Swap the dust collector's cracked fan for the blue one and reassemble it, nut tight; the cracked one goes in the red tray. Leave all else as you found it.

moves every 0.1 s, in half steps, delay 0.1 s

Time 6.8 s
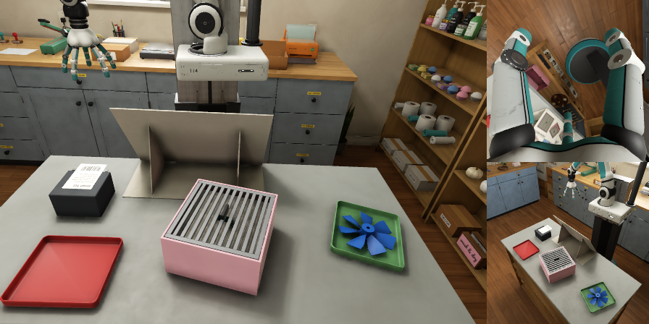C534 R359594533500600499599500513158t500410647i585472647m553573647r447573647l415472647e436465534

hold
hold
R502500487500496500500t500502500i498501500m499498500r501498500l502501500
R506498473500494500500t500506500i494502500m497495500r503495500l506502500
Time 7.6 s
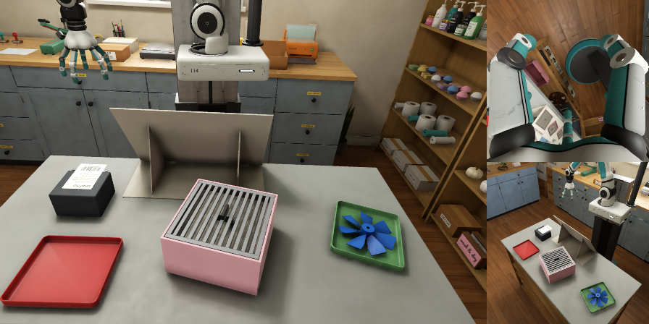C534 R361594522500600500598500522145t500419647i577475647m548565647r452565647l423475647e437464530

R517500392499462501500t500506500i490503500m494491500r506491500l510503500
R518500393499456501500t500505500i490503500m493491500r506491500l510503500
R518498393497448500500t500506500i490503500m493491500r507491500l510503500
R518498393499444499500t500507500i490503500m493491500r507491500l510503500
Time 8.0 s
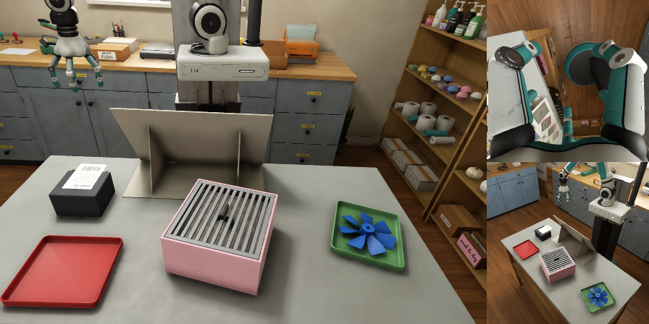C534 R364594499500600500587500549123t500428647i565479647m540555647r460555647l435479647e438465523

R518498393499442501500t500508500i489504500m494491500r507491500l510504500
R519500392499440501500t500508500i489504500m493491500r507491500l511504500
R518498393499438499500t500509500i489504500m493491500r507491500l511504500
R516498395499438499500t500509500i489504500m493491500r507491500l511503500
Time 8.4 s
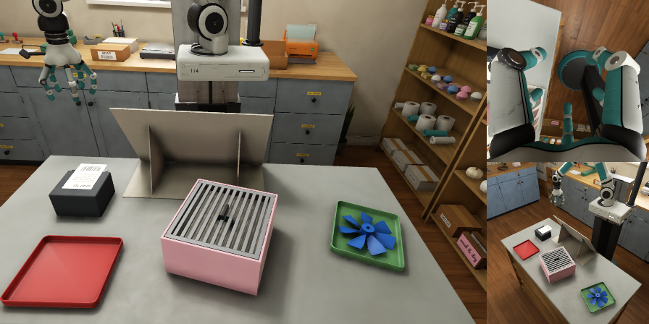C534 R368594478500600500562500578102t500436647i554482647m533546647r467546647l446482647e437467514

R516498395497440500500t500509500i489503500m493490500r507490500l511503500
R519500395497440500500t500509500i489503500m493490500r507490500l511504500
R518498393499438501500t500510500i489503500m496494500r504494500l511504500
R518498393499440501500t500511500i494502500m497495500r503495500l506502500
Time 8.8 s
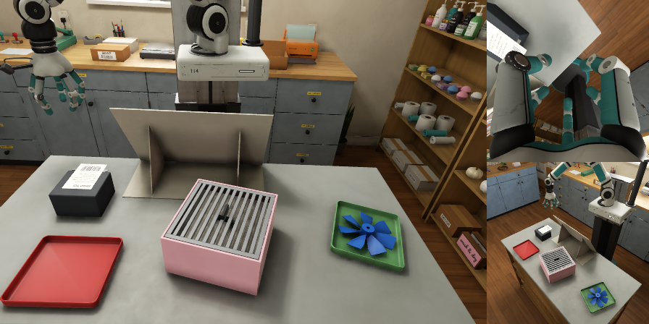C534 R371594454500600500520500598077t500447647i541487647m525535647r475535647l458486647e435471504

R519498395497440500500t500511499i496502499m497496499r503496499l504501499
R525498398499440499500
R534498400500440500500t500506500
R544498405499438501500t500504500i499500500l501500500
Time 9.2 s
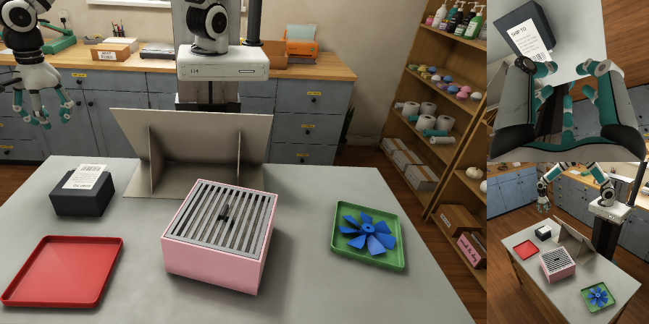C534 R376594428500600500467500595056t500461646i533489646m520528646r480528646l467489646e434478492

R556498413497438500500t500502499i496501499m498497499r502497499l504501499
R569498421497440500500t500507497i488504496m493490496r507490496l512504496
R581498431499440499500t500501500i499500500m499499500r501499500l501500500
R590496442500440500500t500505499i495502498m497496498r503496498l505502498
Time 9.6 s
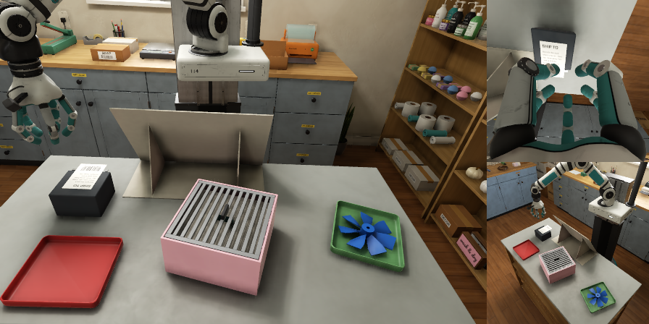C534 R388595407500600500428500569047t500466645i529491645m518524645r482524645l471490645e437483482

R598498454499440501500t500498501i507498502m504506502r496506502l494498502
R601498464499440499500t500498501i505498502
R604496470499440499500
R604496472499440499500l497499501
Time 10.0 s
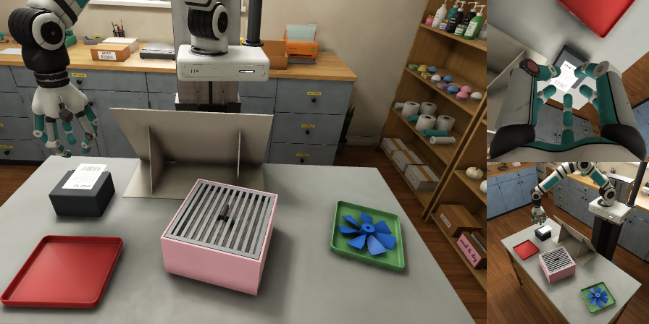C534 R409594396500600500404500529048t500467646i530490646m518525645r482525645l470490646e446483478

R604498472500438500500
R604498472500438500500
R604498472499440499500
R604498472499440499500
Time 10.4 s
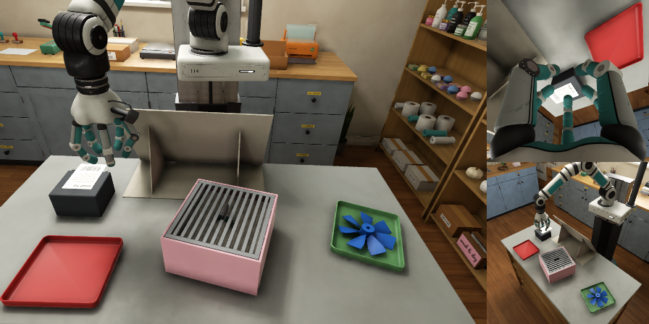C534 R432594389499600500402499482052t500466646i532489647m520527646r480527646l468489646e456482475

R602498471500440500500
R602498471501440499500
R604498472501440499500
R604500472499442499500
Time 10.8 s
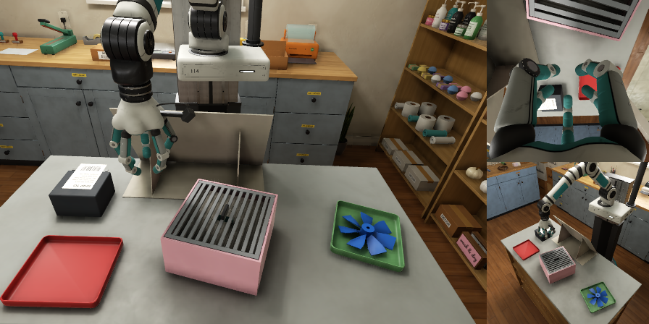C534 R455594383500600500420500440052t500466646i532489647m520527646r480527646l468489646e465483472

R602500474499448499500
R601502472499454499500
R597512473499460499500
R588524476500466500500
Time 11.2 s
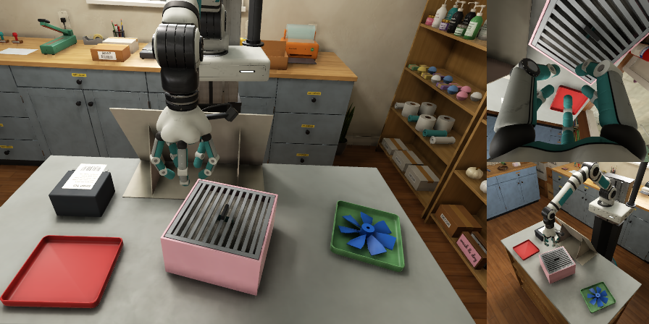C534 R475594377500600500447500415052t500466646i532489647m520527646r480527646l468489646e474487468

R562536483500472500500
R535540491499478499500
R511528498499486499500
R501514501499492499500
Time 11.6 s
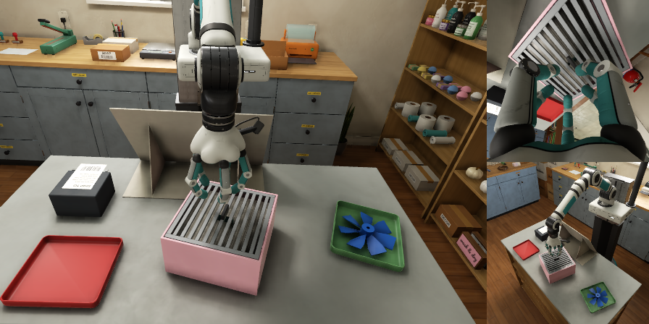C534 R493602372499600500471500404052t500466646i532489647m520527646r480527646l468489646e481494463

hold
hold
hold
hold
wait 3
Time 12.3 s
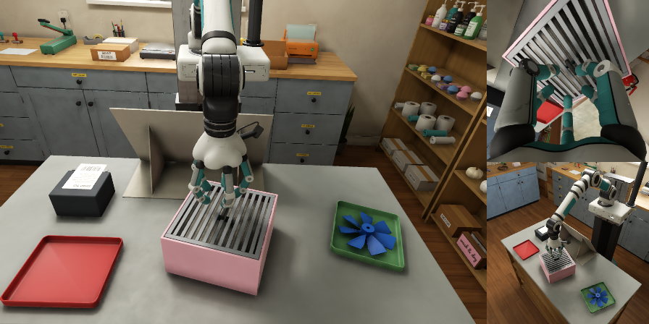C534 R493604371500600500474500403052t500466646i532489647m520527646r480527646l468489646e481495462

R497496505
hold
hold
hold
R501504501
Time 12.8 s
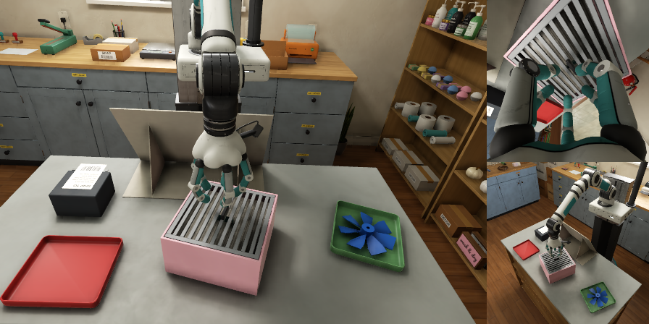C534 R493604372500600500474500403052t500466646i532489647m520527646r480527646l468489646e481495462

R506512500
R510518502
R511518501500498500500
R507514502
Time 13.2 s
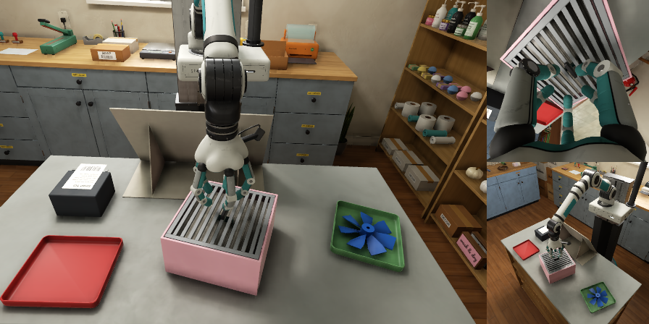C534 R494607372500600500475500403052t500466646i532489647m520527646r480527646l468489646e482496461

R503506500
hold
R499498501
hold
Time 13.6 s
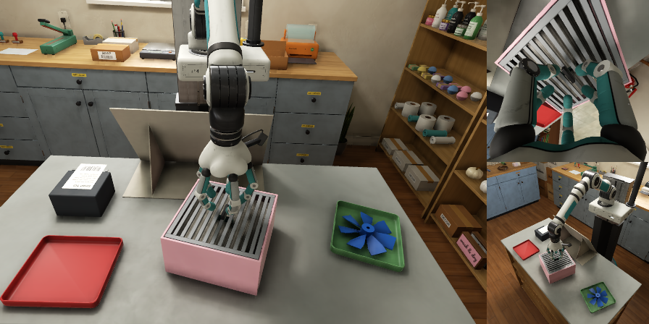C534 R496609371500600500475500403052t500466646i532489647m520527646r480527646l468489646e483497461

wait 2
R497500503
R499504501
R499508501
R499508501
R499508501
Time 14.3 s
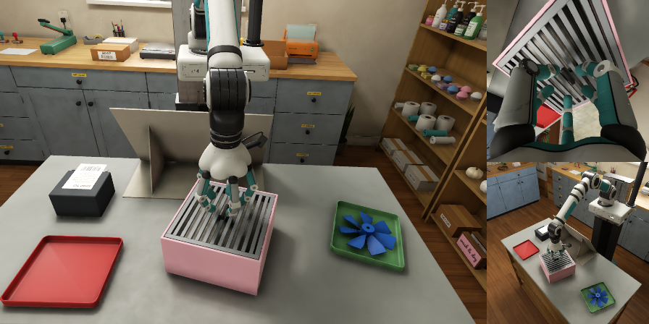C534 R496610371500600500475500403052t500466646i532489647m520527646r480527646l468489646e483498460

R499508501
R499508501
R499508501
R497508503
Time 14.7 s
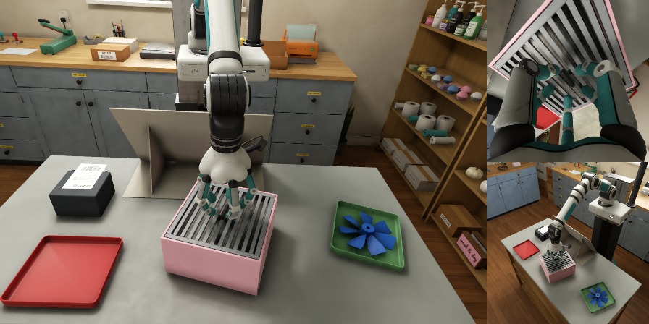C534 R496613371500600500475500403052t500466646i532489647m520527646r480527646l468489646e483499459

R497508503
R497508503
R499508501
R499508501
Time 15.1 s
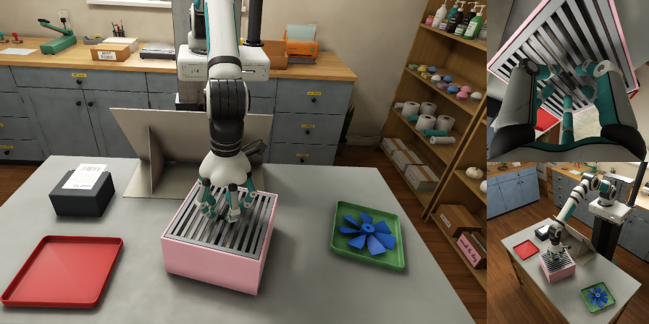C534 R496615371500600500475500403052t500466646i532489647m520527646r480527646l468489646e483500459

R499508501
R498510504
R498508504
R499498501
